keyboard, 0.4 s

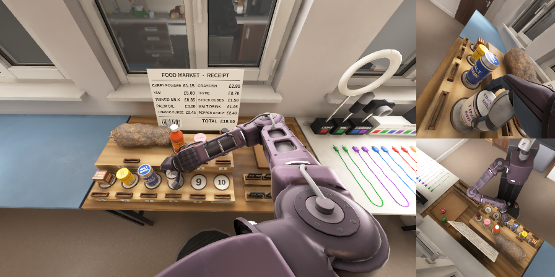R -147 537 250, 0 100 0, -90 0 44, 50, tips 12 8 105, 20 70 106, 5 71 105, -9 36 47, -18 35 43. Base. Head -28 51. Camera 639, 0 77 63, 100 0 0

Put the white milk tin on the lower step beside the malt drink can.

> f17 s4 i1 x15 thumb -1 -14 4 index 1 6 1 middle 0 7 2
